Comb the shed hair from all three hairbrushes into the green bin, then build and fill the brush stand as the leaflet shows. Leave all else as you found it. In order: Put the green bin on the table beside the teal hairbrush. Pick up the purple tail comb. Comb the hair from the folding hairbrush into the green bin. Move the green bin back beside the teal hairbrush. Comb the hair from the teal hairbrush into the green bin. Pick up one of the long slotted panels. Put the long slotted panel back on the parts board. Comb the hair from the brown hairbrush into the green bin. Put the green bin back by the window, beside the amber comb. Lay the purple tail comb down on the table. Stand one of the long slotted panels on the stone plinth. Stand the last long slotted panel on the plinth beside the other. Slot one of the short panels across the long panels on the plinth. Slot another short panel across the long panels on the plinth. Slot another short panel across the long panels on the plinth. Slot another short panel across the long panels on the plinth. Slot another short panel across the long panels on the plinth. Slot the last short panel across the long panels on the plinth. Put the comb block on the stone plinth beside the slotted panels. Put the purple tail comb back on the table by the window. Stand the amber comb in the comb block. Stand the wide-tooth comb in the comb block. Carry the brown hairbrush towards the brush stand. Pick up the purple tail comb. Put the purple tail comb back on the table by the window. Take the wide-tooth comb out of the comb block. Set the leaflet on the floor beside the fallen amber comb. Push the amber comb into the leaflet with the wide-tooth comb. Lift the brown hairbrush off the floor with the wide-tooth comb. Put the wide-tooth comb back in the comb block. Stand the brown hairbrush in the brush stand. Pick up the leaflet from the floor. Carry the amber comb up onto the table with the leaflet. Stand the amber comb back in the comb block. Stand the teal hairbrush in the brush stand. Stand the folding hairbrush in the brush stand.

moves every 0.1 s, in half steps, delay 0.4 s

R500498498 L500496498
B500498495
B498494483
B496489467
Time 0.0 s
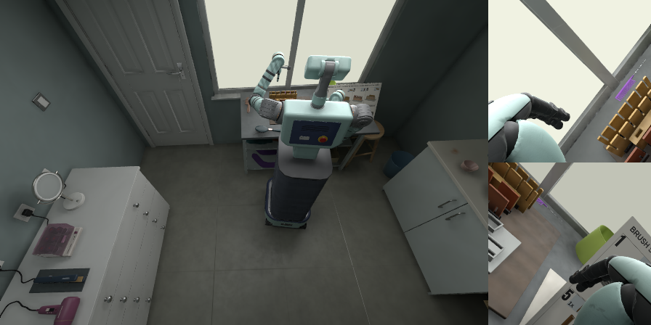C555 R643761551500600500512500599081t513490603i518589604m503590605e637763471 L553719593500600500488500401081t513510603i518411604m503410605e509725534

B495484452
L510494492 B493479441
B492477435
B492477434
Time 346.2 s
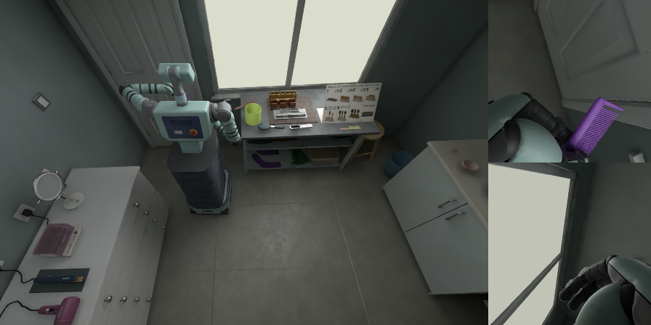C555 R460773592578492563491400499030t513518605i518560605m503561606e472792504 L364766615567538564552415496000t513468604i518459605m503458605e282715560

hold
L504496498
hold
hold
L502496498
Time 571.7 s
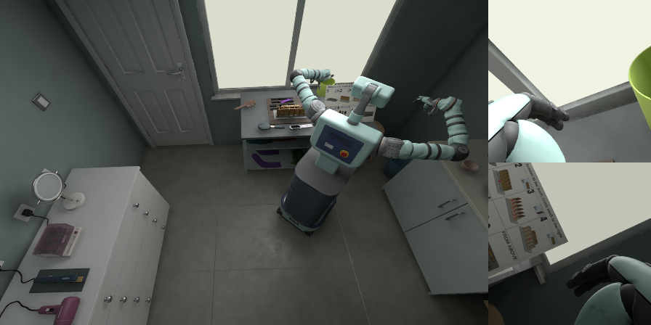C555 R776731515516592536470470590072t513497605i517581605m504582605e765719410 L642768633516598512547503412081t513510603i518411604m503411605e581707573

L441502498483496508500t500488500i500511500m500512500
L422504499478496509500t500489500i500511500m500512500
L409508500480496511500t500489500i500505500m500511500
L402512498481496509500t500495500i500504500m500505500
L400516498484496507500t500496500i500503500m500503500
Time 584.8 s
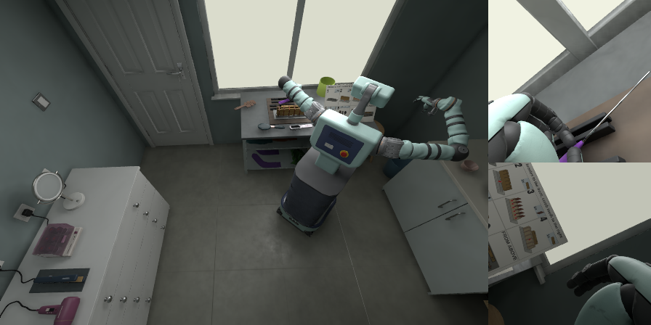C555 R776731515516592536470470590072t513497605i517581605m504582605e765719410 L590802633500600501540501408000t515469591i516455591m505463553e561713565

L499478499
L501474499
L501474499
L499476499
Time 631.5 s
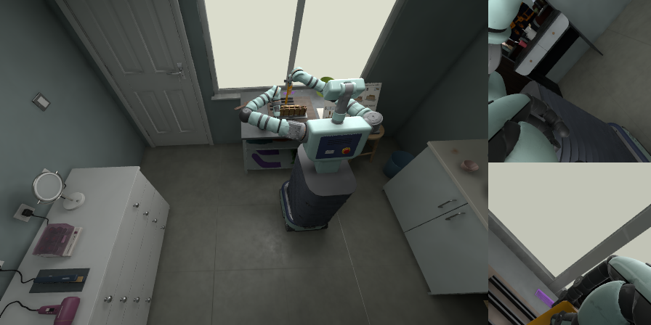C555 R576738594498599514498486599000t513533604i519544606m504545605e644722538 L546760519506600499487502599018t514482591i514439592m505463562e494719492

R502500496498502502500
R502502496498504502500
R502500496498504502500
R502500496498504502500
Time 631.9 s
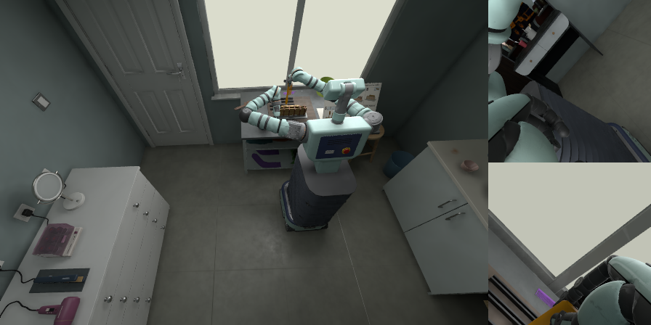C555 R576738594497599513499486599000t513533604i518544606m504545605e644721538 L546760519506600499487502599018t514482591i514439592m505463562e494719492

hold
R504498496498502500500
hold
hold
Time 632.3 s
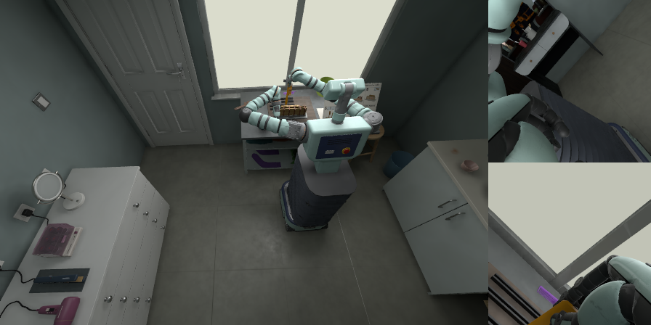C555 R576739594497599512501488599000t513533604i518544606m504545605e644722537 L546760519506600499487502599018t514482591i514439592m505463562e494719492

hold
R504496496500498502500
R504498496
R504500496500496502500
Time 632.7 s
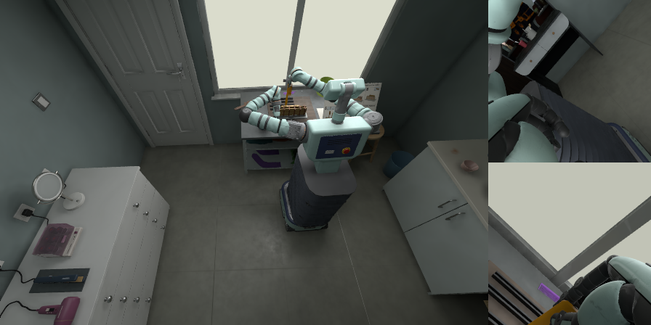C555 R576739594497599511503490599000t513533604i518544606m504545605e643721537 L546760519506600499487502599018t514482591i514439592m505463562e494719492

R504500496500496502500
R504500496500496504500
R504502496
R504504496500498502500e506500504
R502508496
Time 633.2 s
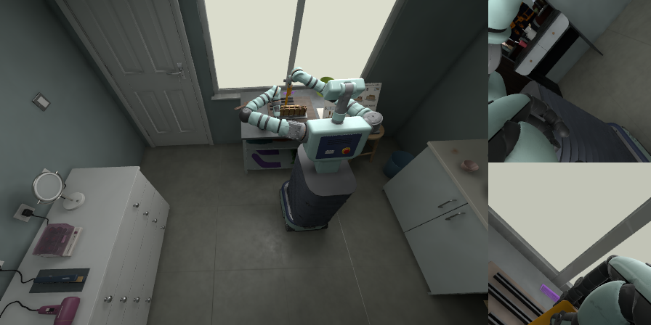C555 R576739593495599510501490599000t513533604i518544606m504545605e644722538 L546760519506600499487502599018t514482591i514439592m505463562e494719492

R502510498
R504510498
R504508498
R504504496
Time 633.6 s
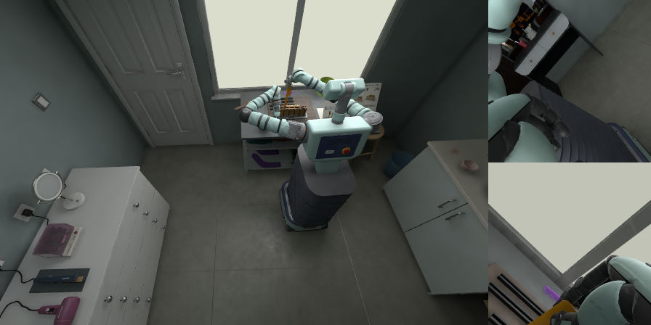C555 R576741593493599510499490599000t513533604i518544606m504545605e646724539 L546760519506600499487502599018t514482591i514439592m505463562e494719492

R502502496
hold
hold
hold
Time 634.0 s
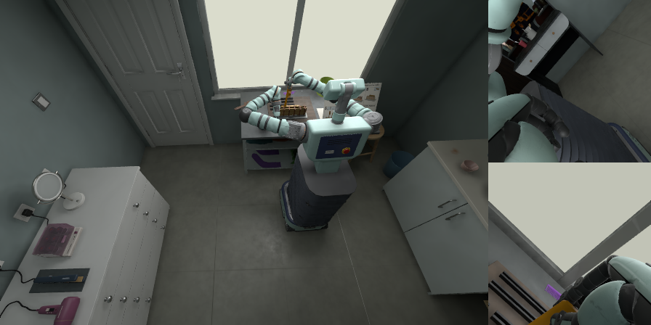C555 R576743593493599510499490599000t513533604i518544606m504545605e647725539 L546760519506600499487502599018t514482591i514439592m505463562e494719492

R504504496
R504510496500498500500
R502518498
R502524498502498500500
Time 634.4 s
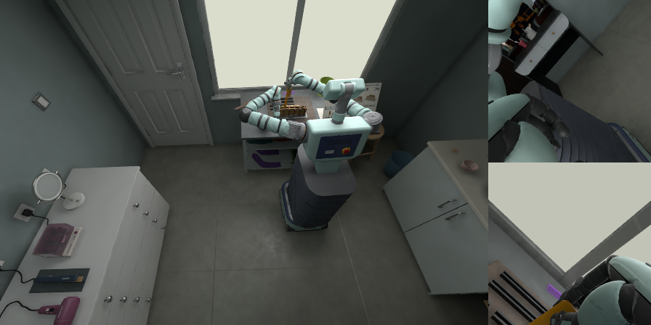C555 R576744593493599510499490599000t513533604i518544606m504545605e647726539 L546760519506600499487502599018t514482591i514439592m505463562e494719492

R504524496
R504520496
R502512498
R502504498
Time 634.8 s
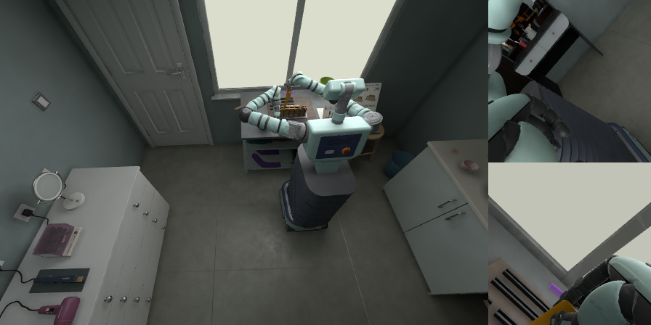C555 R576748593493599510498490599000t513533604i518544606m504545605e647727539 L546760519506600499487502599018t514482591i514439592m505463562e494719492

hold
R504498496
hold
hold
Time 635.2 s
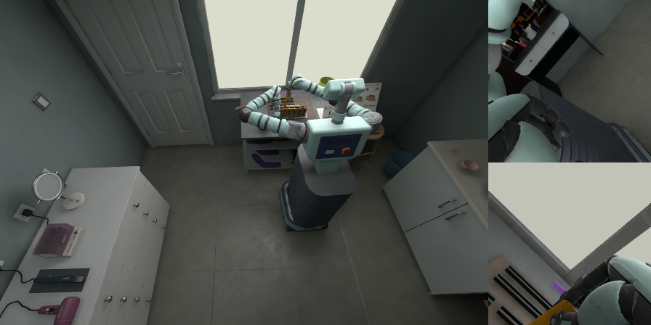C555 R576752593493599511498489599000t513533604i518544606m504545605e648731539 L546760519506600499487502599018t514482591i514439592m505463562e494719492

Rt501508497i499494498m500497499
Rt500503499i500498499m500499499
Rt500499500i500501500m500501500
Rt500499500i500501500m500502500
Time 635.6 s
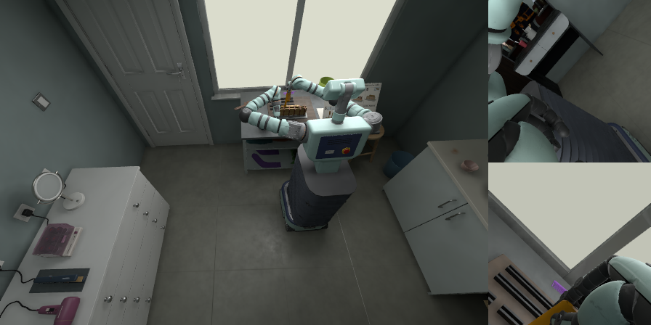C555 R576752593493599511498489599000t513533604i518544606m504545605e648731539 L546760519506600499487502599018t514482591i514439592m505463562e494719492

Rt500498500i500502500m500502500
Rt500498500i500502500m500503500
Rt500495500i500507499m500506500
Rt500489500i500512500m500511501
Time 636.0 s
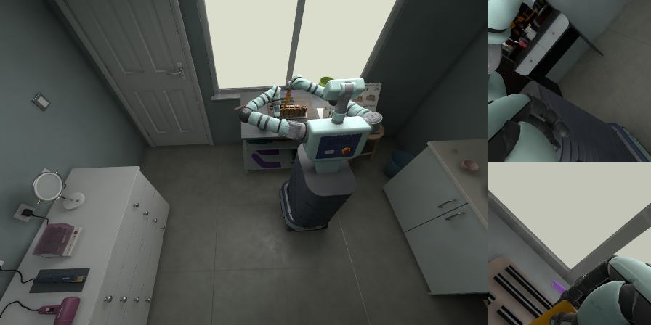C555 R576752593493599511498489599001t513532604i518545606m504546605e648731539 L546760519506600499487502599018t514482591i514439592m505463562e494719492

Rt500489500i500513500m500511501
Ri500509500
hold
Rm500502500
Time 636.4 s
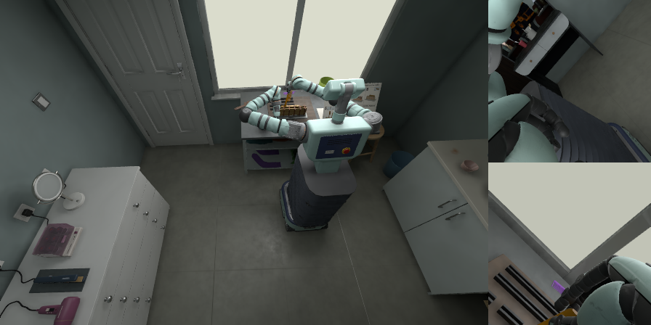C555 R576752593493599511498489599009t513528605i518549605m504550605e648731539 L546760519506600499487502599018t514482591i514439592m505463562e494719492

hold
hold
hold
hold
hold
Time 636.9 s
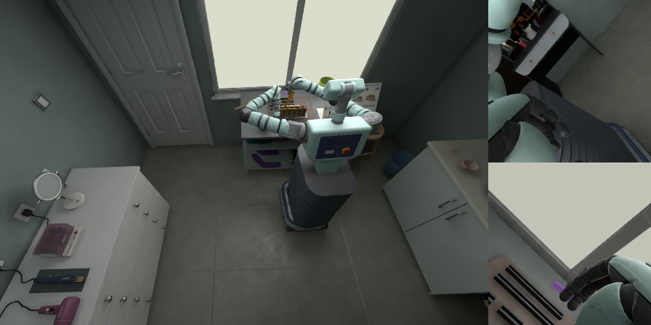C555 R576752593493599511498489599030t513518604i518561605m504560606e648731539 L546760519506600499487502599018t514482591i514439592m505463562e494719492

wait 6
R502492496
R502484496
R504474494
R506462494
R508448492
R514436490500496500500
R532432489502488500500
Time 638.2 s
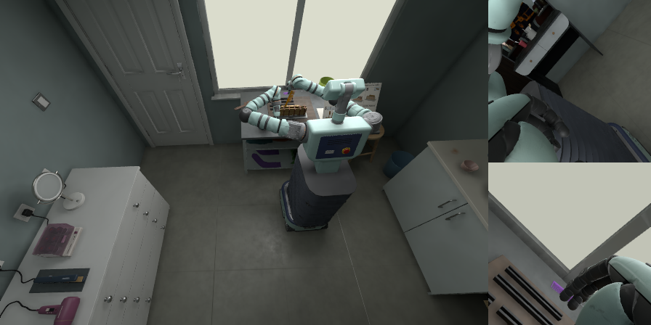C555 R576751593493599511498489599030t513518604i518561605m504561606e648730539 L546760519506600499487502599018t514482591i514439592m505463562e494719492

R552434491506480500500e553488523
R574446494508472500500e579502528
R590456494508462498500
R600464495508456498500
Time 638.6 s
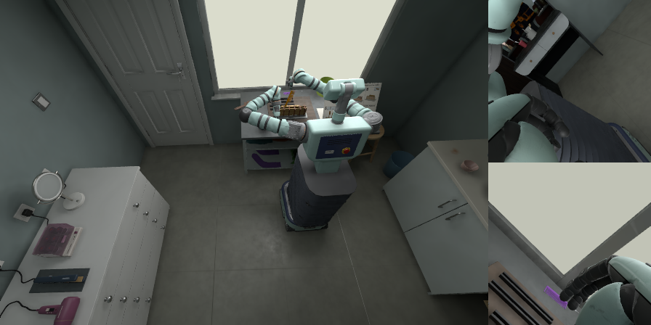C555 R578739592493599511495489599030t513518604i518561605m504561606e649726540 L546760519506600499487502599018t514482591i514439592m505463562e494719492

R602466495508456498500
R596470494508460498500
R582474496508464498500
R560480498506472498500
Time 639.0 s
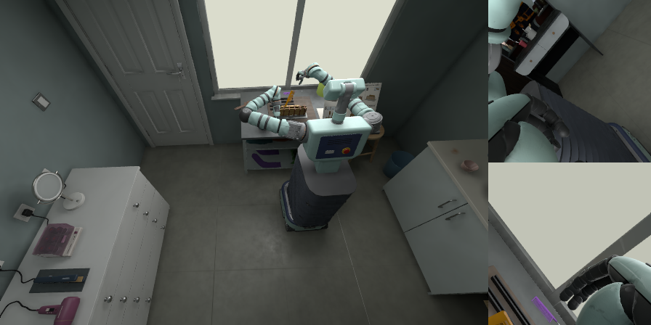C555 R595728591490598515471482594030t513518604i518561605m504561606e665727545 L546760519506600499487502599018t514482591i514439592m505463562e494719492

R540486497502482498500
R520492497
R508496498
R504496498500500500500
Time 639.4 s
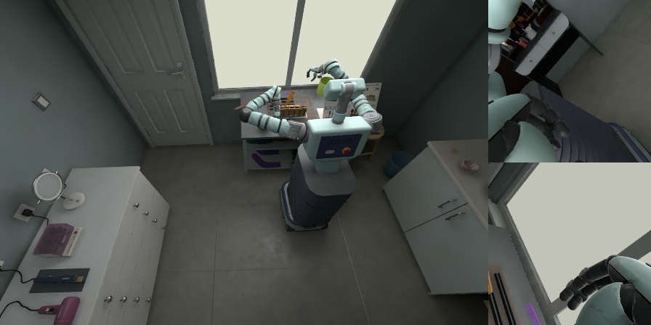C555 R614722591486597519446476581030t513518604i518561605m504561606e686732546 L546760519506600499487502599018t514482591i514439592m505463562e494719492

R502496498
hold
B496500492
B489501477
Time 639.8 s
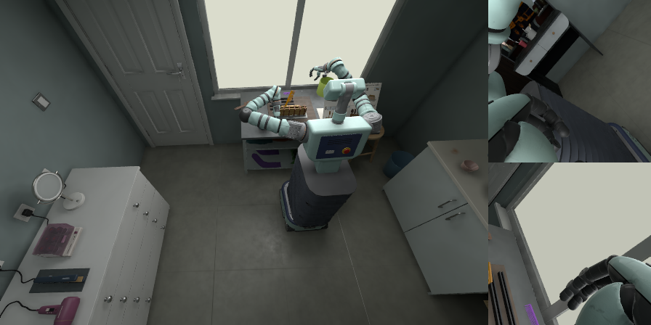C555 R617721590485597519441476577030t513518604i518561605m504561606e690732546 L546760519506600499487502599018t514482591i514439592m505463562e494719492

B481501461
B475502448
B471502439
B469502434
B469503433
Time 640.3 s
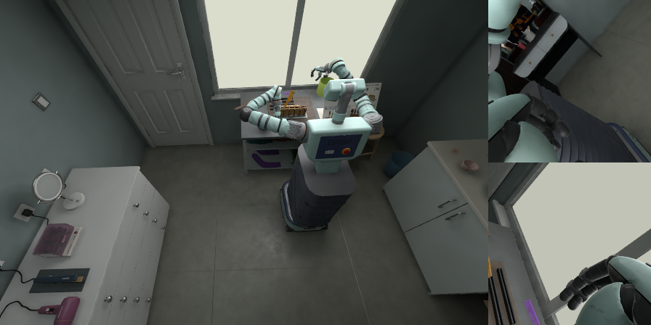C555 R621722589486597519444477579030t513518604i518561605m504561606e694732542 L548760521506600498491503600018t514482591i514439592m505463562e495719494

B471503438
B476502447
B482501460
B488500475
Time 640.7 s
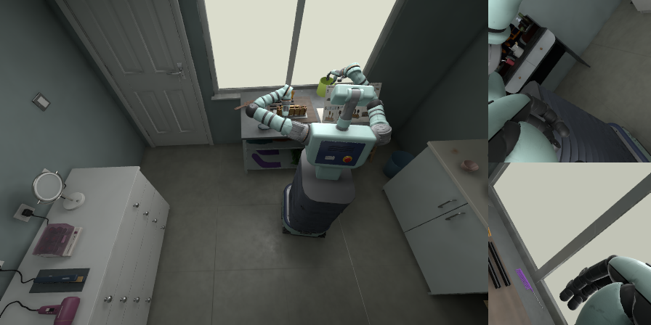C555 R647721574489597522459476588030t513518604i518561605m504561606e709732515 L563759519506600498508502600018t514482591i514439592m505463562e506719504

hold
hold
hold
hold
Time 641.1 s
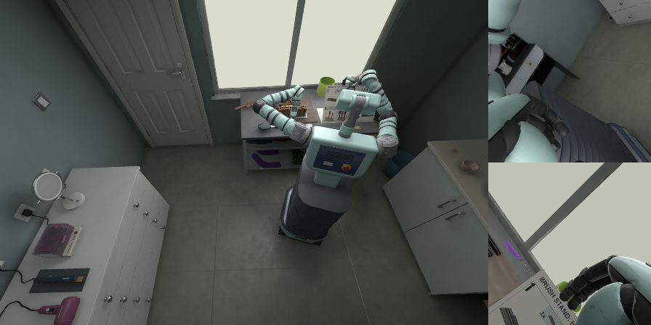C555 R667721558493597523474476593030t513518604i518561605m504561606e719732490 L575759517505600497524502597018t514482591i514439592m505463562e516719512

hold
hold
hold
hold
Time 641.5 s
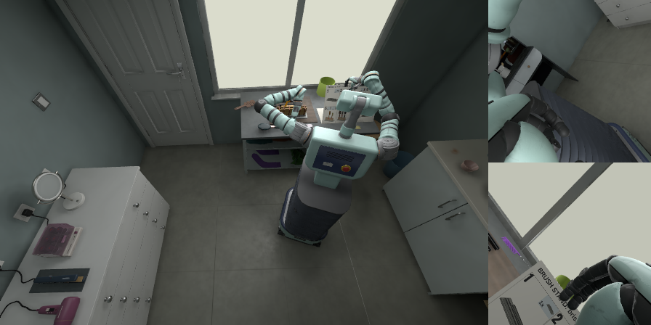C555 R669722557493597523475476594030t513518604i518561605m504561606e720732487 L577760518505600496526502597018t514482591i514439592m505463562e518719512

L511500500500506500500
L524502502502514499500
L543506505504526499500
L559512508504536499500
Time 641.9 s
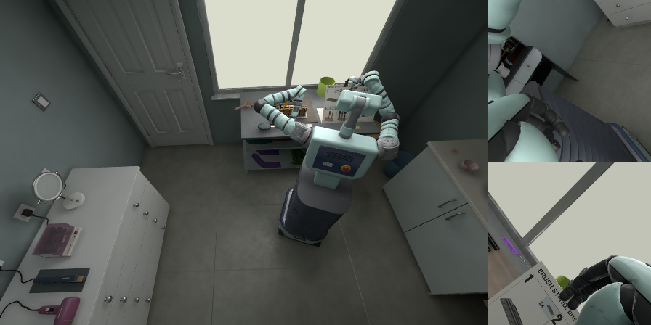C555 R669721556494597523475476594030t513518604i518561605m504561606e720732487 L576760517505600497526502597018t514482591i514439592m505463562e518719512

L571514512504544499500
L578516513503550497500
L580518512505552496500e598484548
L580518512505552496500e597476540
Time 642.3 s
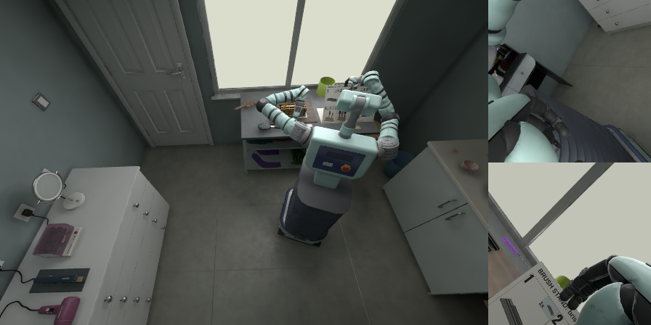C555 R669721556494597523475476594030t513518604i518561605m504561606e720732487 L581761519505600497537501593018t514482591i514439592m505463562e523721517

L580516512505552496500
L580516514505550496500
L580516514507550495500
L580518514507552495500
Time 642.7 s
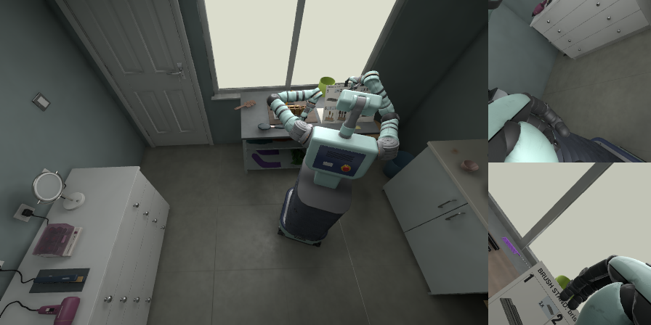C555 R669721557494597523475476594030t513518604i518561605m504561606e720732487 L598765522506600497567499574018t514482591i514439592m505463562e542720529

L580518514504552494500
L578516513504552494500
L578516513505552496500
L580518514505552496500
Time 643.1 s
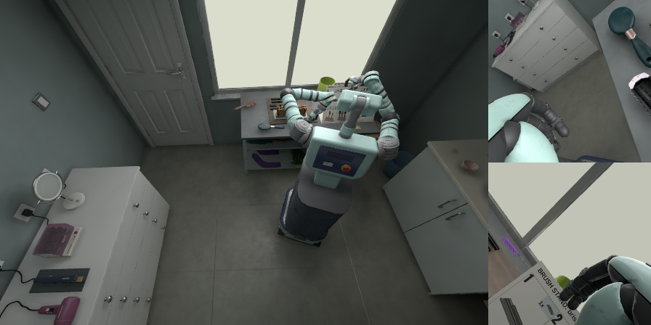C555 R669721556494597523475476594030t513518604i518561605m504561606e720732487 L615770525506600498590496542018t514482591i514439592m505463562e564716535

L581518516504552494500
L578518515504552494500
L578518515506552493500e561510481
L578518515506552493500e557518481
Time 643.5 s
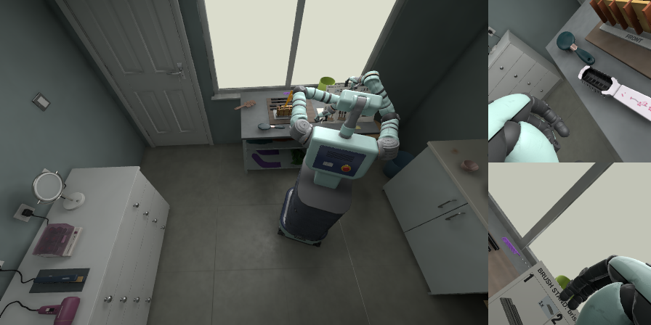C555 R669721556493597523475476594030t513518604i518561605m504561606e720732487 L633774529507600497600493504018t514482591i514439592m505463562e584711534

L578518515504552494500
L578518515504552494500
L578518515504552494500
L578518515504552494500
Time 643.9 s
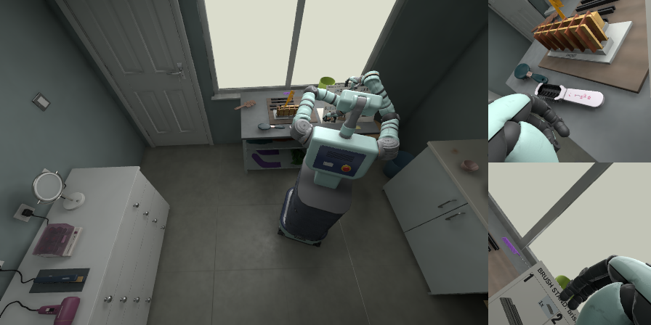C555 R669721556493597523475476594030t513518604i518561605m504561606e720732487 L651779533508600497593491465018t514482591i514439592m505463562e600711529

L578518515504552494500
L578518515504552494500
L577518516504552494500
L571518513505550496500
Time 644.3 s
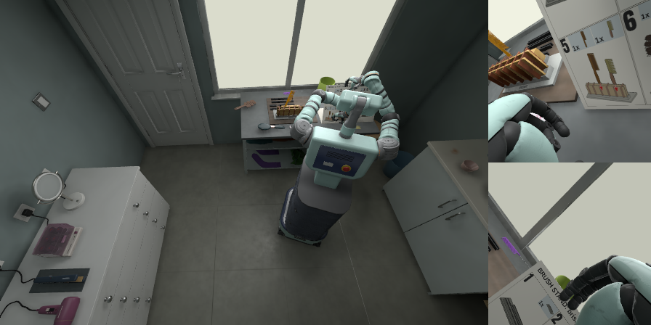C555 R669721556493597523475476594030t513518604i518561605m504561606e720732487 L669784536509600496572491432018t514482591i514439592m505463562e612714524

L557512508504546499500
L540508504505542502500
L517510500507532508500
L499514496506524511500
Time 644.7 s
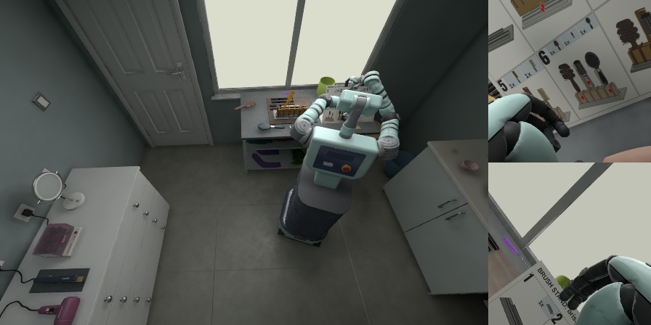C555 R670721556493597523475476594030t513518604i518561605m504561606e720732487 L684788539509600496545492411018t514482591i514439592m505463562e620719518

L491522493505516507500
L492528495503508503500e500530500
L495524498501502502500
L495518498
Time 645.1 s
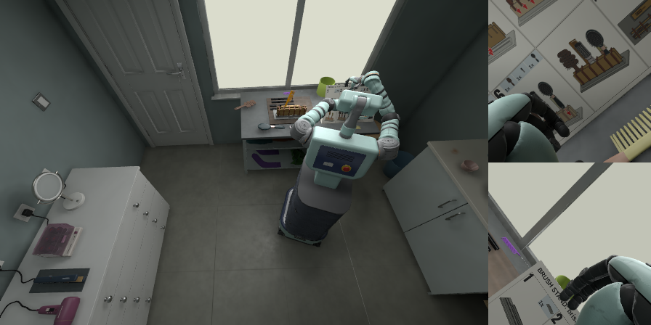C555 R670721556493597523475476594030t513518604i518561605m504561606e720732487 L695791541503600498511497401018t514482591i514439592m505463562e625723514

hold
L497500499
hold
hold
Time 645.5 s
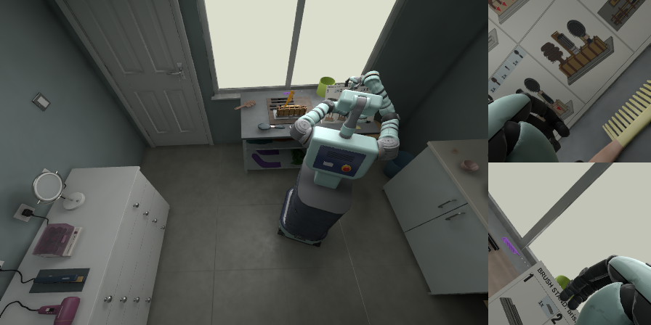C555 R670721556493597523475476594030t513518604i518561605m504561606e720732487 L694797541499600500503500400018t514482591i514439592m505463562e625726514

hold
hold
L496496500
hold
L495496498
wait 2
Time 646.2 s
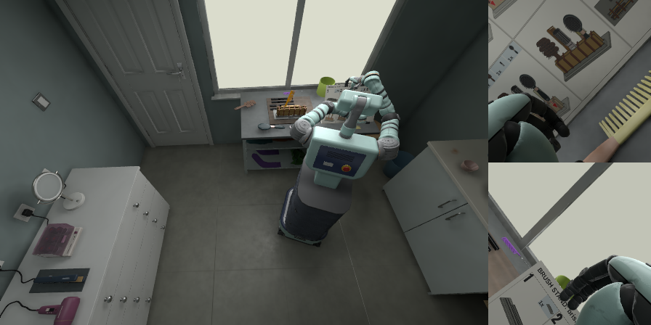C555 R670721556493597523475476594030t513518604i518561605m504561606e720732487 L694798541499600500503500400018t514482591i514439592m505463562e625727514

hold
L498504501
L500512500
L499522498
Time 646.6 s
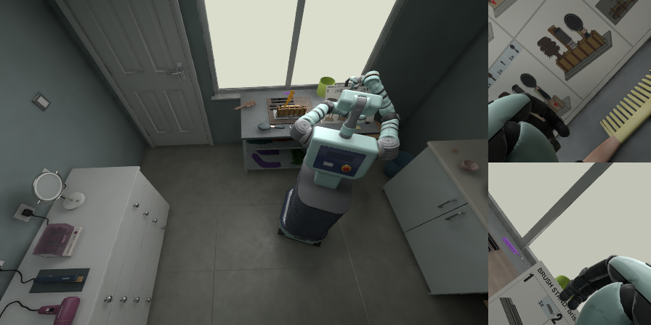C555 R670721556493597523475476594030t513518604i518561605m504561606e720732487 L694798541499600500503500400018t514482591i514439592m505463562e625727514

L499530498502502499500
L499530498
L497526499
L497518499
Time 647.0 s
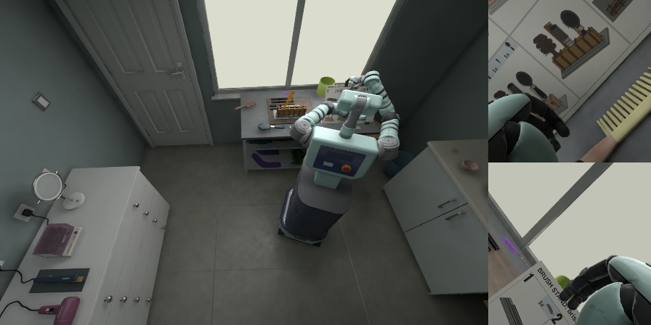C555 R670721556493597523475476594030t513518604i518561605m504561606e720732487 L694801541499600500503500400018t514482591i514439592m505463562e625729514

L497510499
hold
L497502497
hold
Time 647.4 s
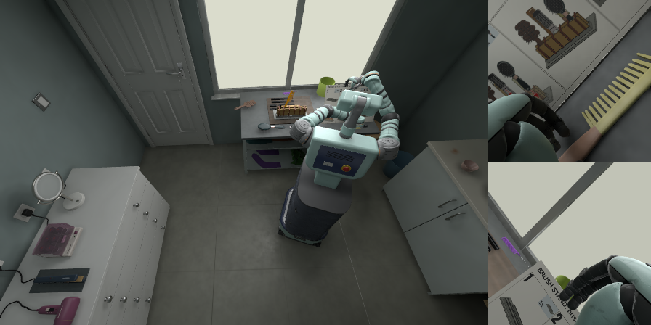C555 R670721556493597523475476594030t513518604i518561605m504561606e720732487 L694808541499600500503500400018t514482591i514439592m505463562e626734512

hold
Lt500495500i500504501
hold
Lt501496500
Lt501498500i501504501
Lt501498500i501504501
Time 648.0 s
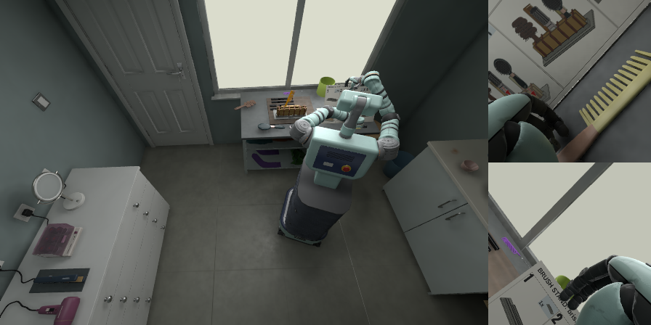C555 R669721556493597523475476594030t513518604i518561605m504561606e720732487 L694808541499600501503501400018t514482590i514439591m505463562e626735511

Li500504501
Lt500498501i500504501
Lt500497501i500504501
Lt500497500i500504501
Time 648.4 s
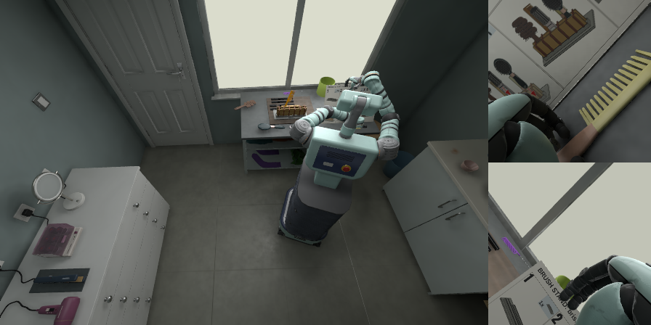C555 R669721556493597523475476594030t513518604i518561605m504561606e720732487 L694808541499600501503501400012t514478590i514443591m505463562e626735511

Lt500501500i500500501
Lt500499499i500502499m500500499
Lt500498499i500503499m500500497
Lt500496499
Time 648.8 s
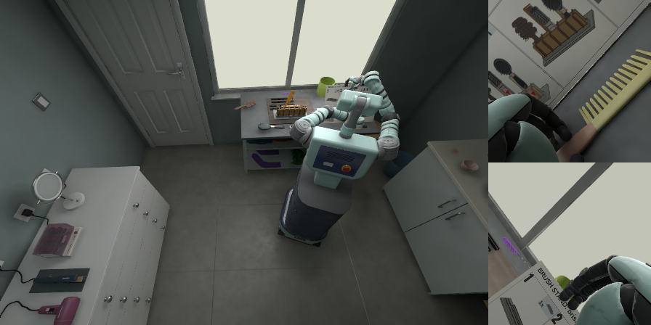C555 R669721556493597523475476594030t513518604i518561605m504561606e720732487 L694808541499600501503501400008t514476591i515447591m505464562e626735511

Li501504499m500500497
Lt501495499m500500497
hold
Lt500497499m500500497
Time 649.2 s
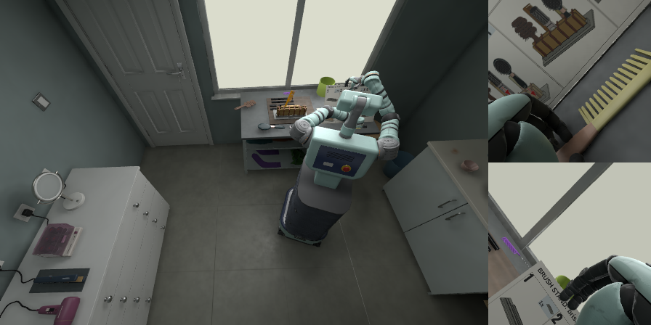C555 R669721556493597523475476594030t513518604i518561605m504561606e720732487 L694808541499600500503500400007t514476590i515448591m505463561e626735511

L497500499
hold
hold
hold
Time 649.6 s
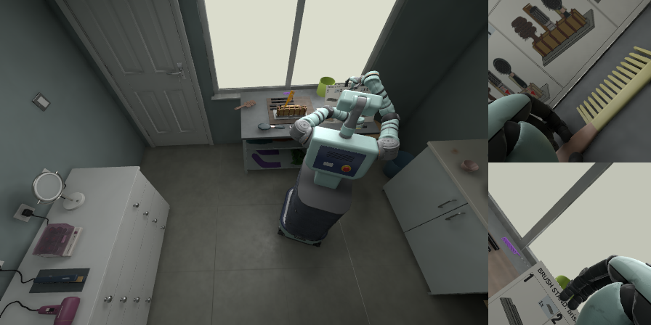C555 R669721556493597523475476594030t513518604i518561605m504561606e720732487 L694808541499600500503500400006t515475590i515449591m505463557e626735511

hold
L497498499
hold
L497494499
L497490499
L497484499
L497480497
